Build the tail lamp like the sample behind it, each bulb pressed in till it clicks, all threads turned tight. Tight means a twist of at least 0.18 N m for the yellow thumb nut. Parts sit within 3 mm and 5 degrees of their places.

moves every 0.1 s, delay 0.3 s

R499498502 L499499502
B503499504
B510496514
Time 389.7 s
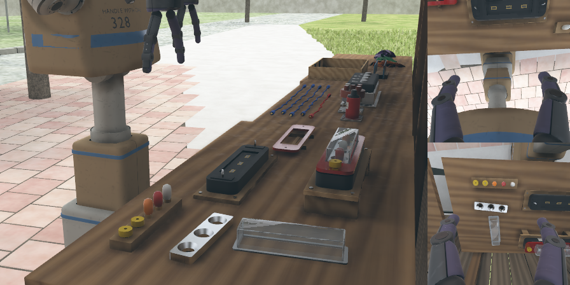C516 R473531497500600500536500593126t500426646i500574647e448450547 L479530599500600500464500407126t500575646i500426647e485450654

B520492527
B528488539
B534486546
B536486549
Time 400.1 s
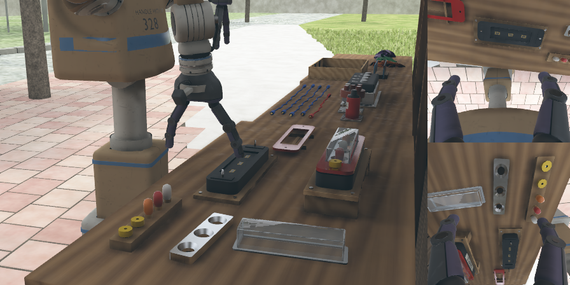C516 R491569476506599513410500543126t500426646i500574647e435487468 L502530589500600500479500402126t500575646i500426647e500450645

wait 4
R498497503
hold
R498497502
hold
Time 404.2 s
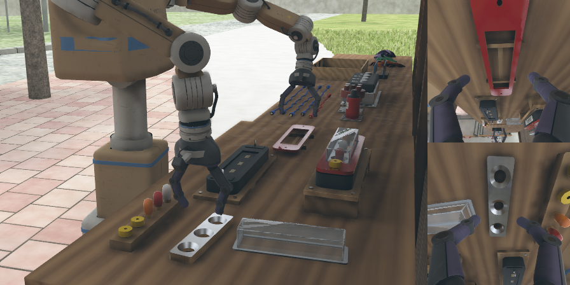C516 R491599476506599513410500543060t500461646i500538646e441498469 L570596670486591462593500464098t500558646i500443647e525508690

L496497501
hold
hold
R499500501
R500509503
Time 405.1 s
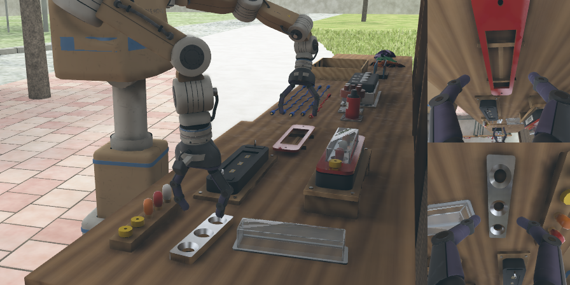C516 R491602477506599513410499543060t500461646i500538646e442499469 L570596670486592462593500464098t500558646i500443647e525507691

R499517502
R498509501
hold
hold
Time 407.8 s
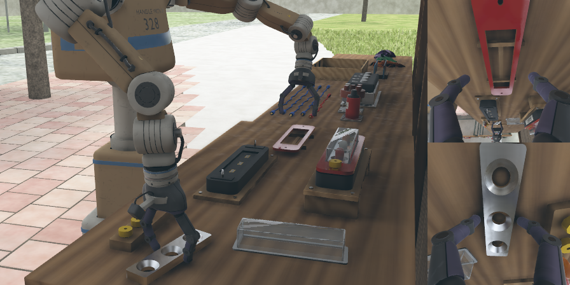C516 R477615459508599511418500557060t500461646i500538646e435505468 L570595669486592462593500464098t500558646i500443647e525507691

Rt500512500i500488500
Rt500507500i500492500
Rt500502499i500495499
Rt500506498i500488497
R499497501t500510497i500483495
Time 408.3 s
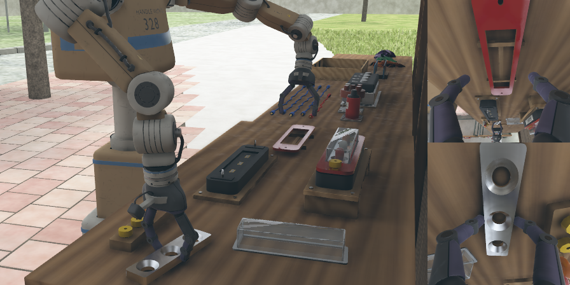C516 R477615459508599511418500557044t500470646i500531647e435505468 L570595670486592462593500464098t500558646i500443647e525507691

R499488501i500485496
R500478502t500513497i500483496
R501469508
R502464515500499500500
R505462526t500512497
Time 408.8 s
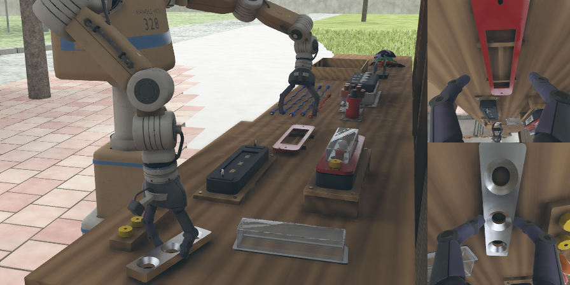C516 R477612459508599511418500558043t500470646i500530646e434504468 L570595669486592462593500464098t500558646i500443647e525507691

R508465536500498500500
R510477545500497501500
R511489552501496501500
R512497555501496501500
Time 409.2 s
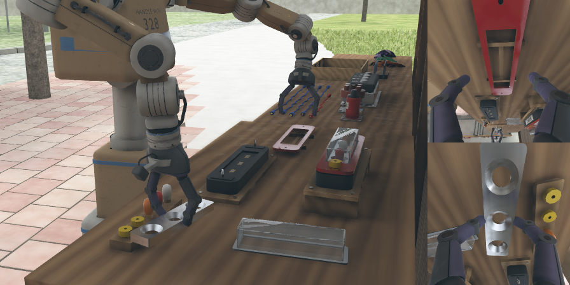C516 R479598467508599511418501557042t500471646i500530647e428500467 L570595670486592462593500464098t500558646i500443647e525507691

R512498556501497500500
R512498555501497500500
R511498554501497500500
R511498554501497500500e543501512
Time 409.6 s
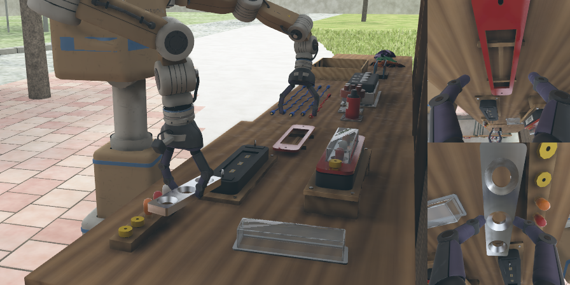C516 R483594485507599511415500553042t500471646i500530647e432499467 L570595670486592462593500464098t500558646i500443647e525507691

R511499556500497500500e547499515
R512499555500496500500
R512498555501496500500
R512498554501497500500
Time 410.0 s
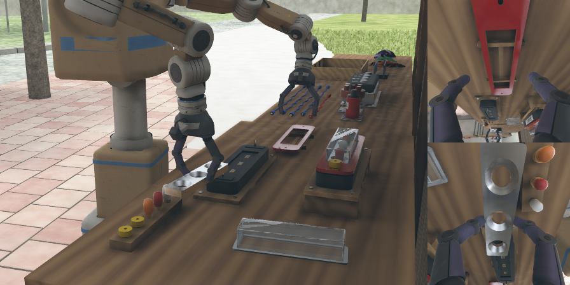C516 R489594510506599511413500549042t500471646i500530647e446499470 L570595670486592462593500464098t500558646i500443647e525507691

R511498554501497500500
R511499554500497500500
R512499554500497499500
R512498554500496499500e537502544
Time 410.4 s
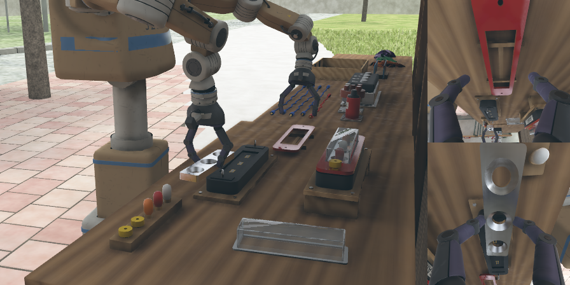C516 R495594533506599512410500544042t500471646i500530647e466501480 L570596670486591462593500464098t500558646i500443647e525507691

R511499554501496500500e533501548
R511501552501497500500
R511505550500497500500
R508508537
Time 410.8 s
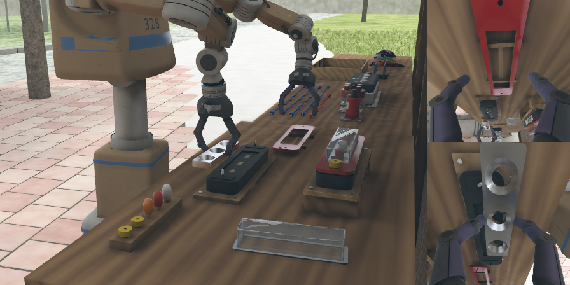C516 R500594555505599512408500540042t500471646i500530647e484503497 L570596670486591462593500464098t500558646i500443647e525506691

R504510524501498499500
R501507510501499499500
hold
hold
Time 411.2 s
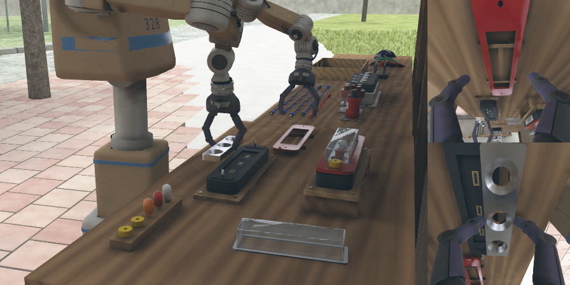C516 R504597574504599512407500537042t500471646i500530647e493505517 L570596670486591462593500464098t500558646i500443647e525506692

hold
hold
hold
R499499498
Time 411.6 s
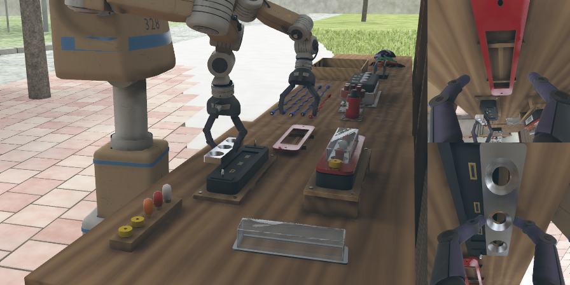C516 R505599576505599513407500536042t500471646i500530647e494507519 L570596670486591462593500464098t500558646i500443647e525506691

R498499497
hold
hold
hold
R507499497
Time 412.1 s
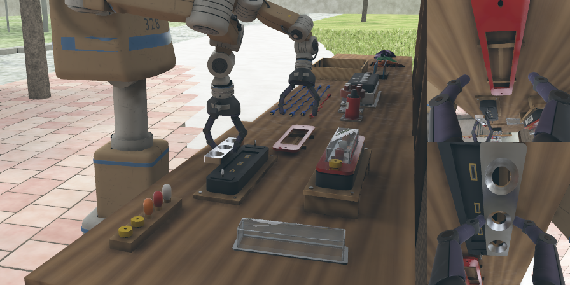C516 R505599575505599513407500536042t500471646i500530647e494507519 L570596670486591462593500464098t500558646i500443647e525506691

R515500493
R521501490
R522502489500499499500
R516506492
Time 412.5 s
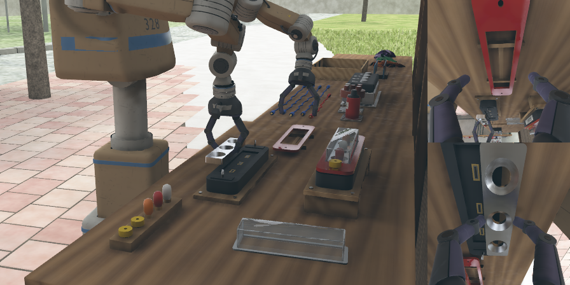C516 R507599574505599513407500536042t500471646i500530647e494507518 L570596670486591462593500464098t500558646i500443647e525507691

R507510496
R501510498
R499507499
R499503499
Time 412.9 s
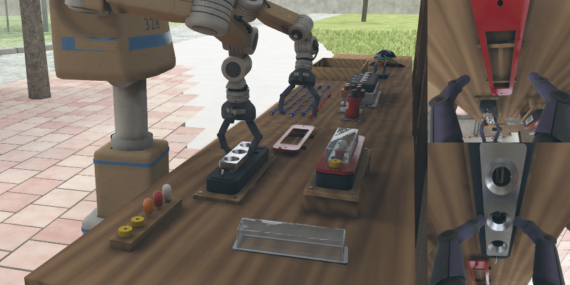C516 R515602571505599513406500535042t500471646i500530647e493507518 L570596670486591462593500464098t500558646i500443647e525506691

hold
hold
Rt500509498i500487497
Rt500503499i500495499
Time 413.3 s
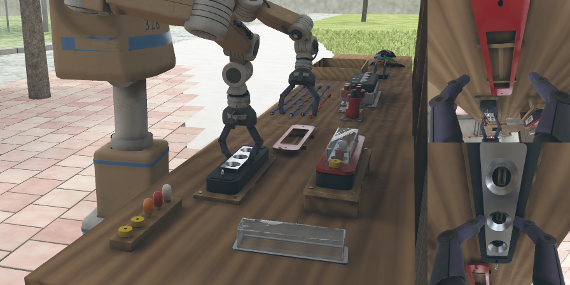C516 R515605571505599513406500535042t500471646i500530647e493510518 L570596670486591462593500464098t500558646i500443647e525506692

Rt500499500i500501500
Rt500497500i500503500
Rt500495500i500505500
Rt500492500i500508500
Rt500494500i500508500
Ri500507500
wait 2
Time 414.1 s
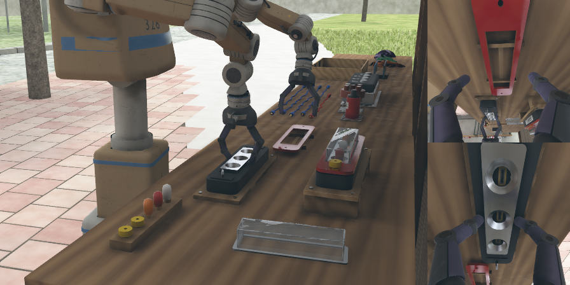C516 R515605571505599513406500535053t500465646i500535646e493510518 L570596670486591462593500464098t500558646i500443647e525506692

hold
R498488499
R496477497t500506500i500495500
R490471487t500512500i500488500
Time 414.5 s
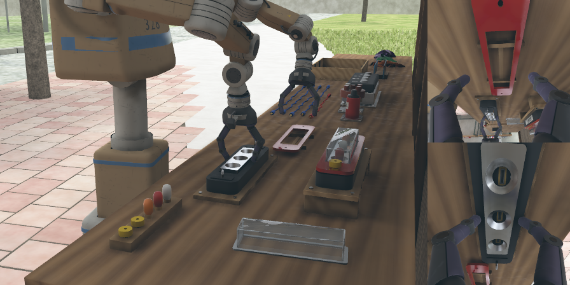C516 R515605571505599513406500535062t500462646i500541646e493510518 L570596670486591462593500464098t500558646i500443647e525506692

R481475475499500501500t500512500i500488500
R473484464498500501500t500505500i500488500e488484469
R469493458498500501500t500502500i500498500e483490465
R468498456498500502500t500506499i500493499
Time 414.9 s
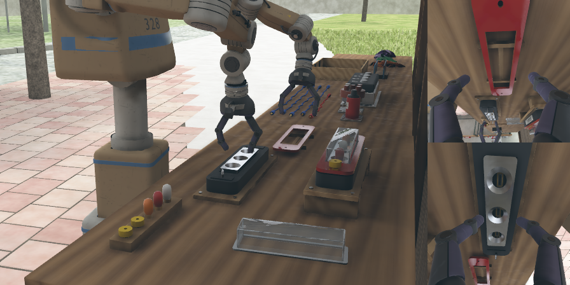C516 R513596568506599513406501535048t500470646i500535647e493505514 L570596670486591462593500464098t500558646i500443647e525506692

R468500457498500502500t500502500i500498500
R468500457498500501500t500505498i500491498
R467499455497500501500t500498500i500499500
R467499455497500502500
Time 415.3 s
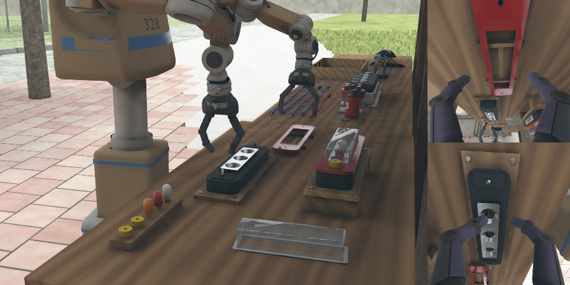C516 R501593550504599510406500535034t500476646i500527646e485501499 L570596670486591462593500464098t500558646i500443647e525507691

R468499456497500502500i500502501
R468500457
R468500456498500501500e453497472
R467499456497500501500e451496476
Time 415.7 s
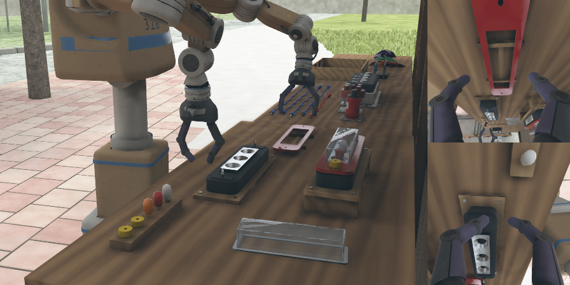C516 R487594532503600506406500535032t500475645i500524646e472500484 L570596670486591462593500464098t500558646i500443647e525507691

R468499456497500501500e448497480
R469499458497500501500e447498484
R470500459
R476499468498500501500
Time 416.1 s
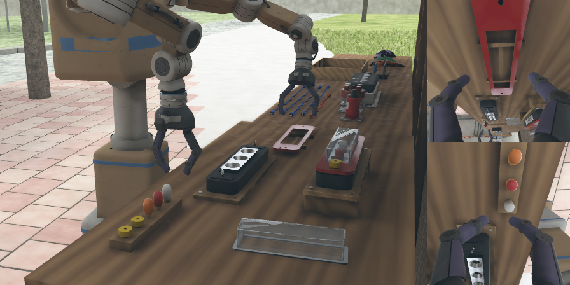C516 R474594513502600503406500535033t500475646i500525646e451499472 L570595670486591462593500464098t500558646i500443647e525507691

R483499478
R491499488
R497499496499500500500
hold
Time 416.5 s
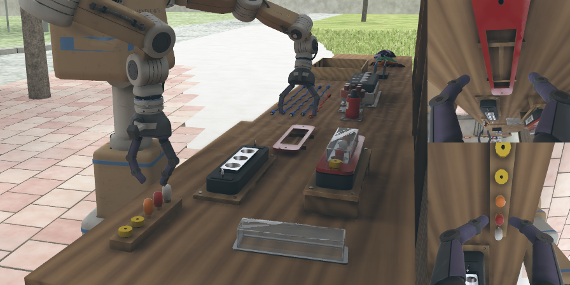C516 R463594498500600501406500535033t500475646i500525646e429499467 L570595670486591462593500464098t500558646i500443647e525507691

hold
hold
R499498501
R499502500
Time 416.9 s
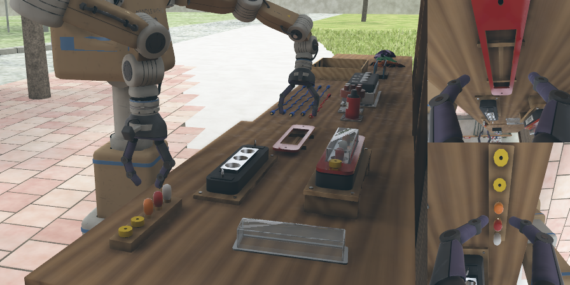C516 R462594496500600500406500535033t500475646i500525646e425499467 L570596670486591462593500464098t500558646i500443647e525507691

R499510499
R498517499
R498520499
R498519500
R499516500
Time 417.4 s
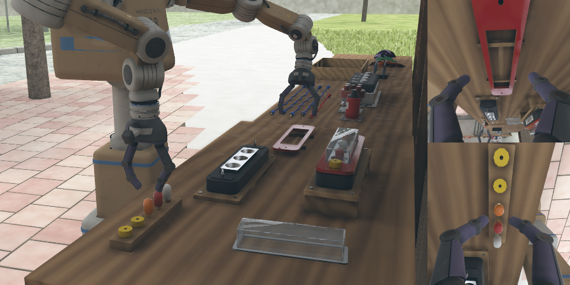C516 R462597496500600500406500535033t500475646i500525646e425500467 L570595670486591462593500464098t500558646i500443647e525507691

R499511500
hold
hold
hold
